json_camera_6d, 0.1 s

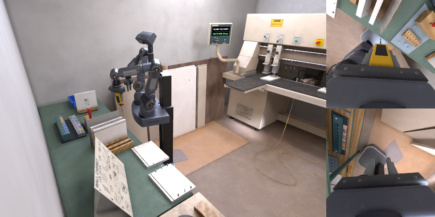R -392 -218 2292, 1 90 43, 47 -38 79, 34. L -354 -75 1613, 4 82 57, -91 -21 37, 42. Base. Camera 946, -1 -90 -43
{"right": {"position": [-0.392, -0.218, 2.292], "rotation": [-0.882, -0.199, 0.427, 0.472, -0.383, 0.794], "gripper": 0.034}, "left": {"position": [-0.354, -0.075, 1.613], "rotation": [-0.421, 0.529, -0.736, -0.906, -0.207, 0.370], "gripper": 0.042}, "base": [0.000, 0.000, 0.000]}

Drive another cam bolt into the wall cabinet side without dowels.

{"right": {"position": [-0.392, -0.218, 2.292], "rotation": [-0.882, -0.200, 0.427, 0.472, -0.382, 0.795], "gripper": 0.034}, "left": {"position": [-0.318, -0.058, 1.576], "rotation": [-0.452, 0.530, -0.718, -0.891, -0.234, 0.388], "gripper": 0.032}, "base": [0.000, 0.000, 0.000]}
